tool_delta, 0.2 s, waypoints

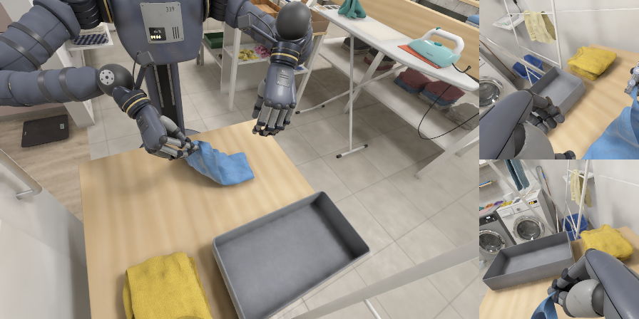R -69 407 358, 80 59 8, 10 -1 -100, 0, tips 14 48 123, 22 51 126, 4 47 125, -13 47 122, -28 49 110. L 84 350 406, -21 98 -1, -7 -1 100, 41, tips 15 -19 124, 21 -75 125, 4 -75 125, -13 -74 121, -28 -76 109. Base. Camera 1389, 9 77 63, 99 -12 0

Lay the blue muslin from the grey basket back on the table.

R513500484507490493500t507535478i496475487m501488493r500501500l500500500 L484512505499504503501t500500500i500499500m500499500r500499500l500499500 B500500500
